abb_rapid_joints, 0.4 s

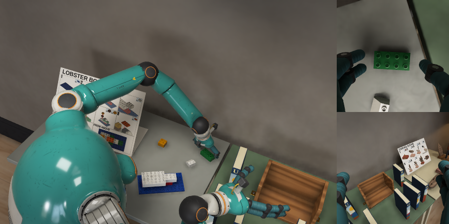R joints 27 74 44 135 -113 83 -52, 427 -381 536, 98 7 -21, 6 -100 -4, 126, tips 0 -75 146, 12 74 147, -12 74 147. L joints 106 36 -121 77 -98 46 1, 614 166 50, 37 14 -92, 33 -94 -1, 79, tips 0 48 145, 12 -48 147, -12 -48 146. Torso joints 469. Base. Camera -138 -876 1439, 34 65 -68, 91 -41 6
T_ROB_R: MoveAbsJ [26.9,74.3,43.8,134.9,-112.9,82.6,-52.4], vmax, fine, tool0;
T_ROB_R: g_MoveTo 126.1;
T_ROB_R: Set_thumb [0.0,-74.9,145.6];
T_ROB_R: Set_index [11.5,73.6,146.7];
T_ROB_R: Set_middle [-11.5,73.6,146.7];
T_ROB_L: MoveAbsJ [105.5,36.5,-120.9,76.8,-97.5,45.6,1.0], vmax, fine, tool0;
T_ROB_L: g_MoveTo 79.1;
T_ROB_L: Set_thumb [0.0,48.2,145.3];
T_ROB_L: Set_index [11.5,-48.3,146.7];
T_ROB_L: Set_middle [-11.5,-47.8,146.3];
Set_torso [469.2];
Set_base [0.0,0.0,0.0];

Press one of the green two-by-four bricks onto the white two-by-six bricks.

T_ROB_R: MoveAbsJ [26.9,74.3,43.9,134.9,-112.9,82.6,-52.4], vmax, fine, tool0;
T_ROB_L: MoveAbsJ [99.7,34.2,-115.7,64.9,-84.5,48.7,-17.2], vmax, fine, tool0;
T_ROB_L: g_MoveTo 67.6;
T_ROB_L: Set_thumb [0.0,44.4,145.3];
T_ROB_L: Set_index [11.5,-40.4,146.7];
T_ROB_L: Set_middle [-11.5,-40.2,146.3];
Set_base [0.1,0.0,0.0];
